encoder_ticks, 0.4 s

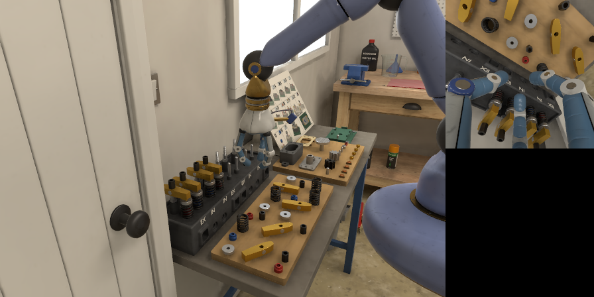R joints -2 25 10 103 -5 53 -82, 508 75 192, 1 0 -100, -10 100 0, 33, tips 0 -26 146, 20 12 147, -20 12 147. Torso joints 579. Base. Camera 141 823 594, 49 -77 -40, -85 -52 -3
2029,2331,2161,3215,1987,2649,1120,33,0,-26,146,20,12,147,-20,12,147,579,0,0,2048

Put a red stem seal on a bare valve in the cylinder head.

1987,2425,2157,3228,1961,2538,1171,0,0,-16,143,8,5,141,-8,5,141,579,0,0,2048
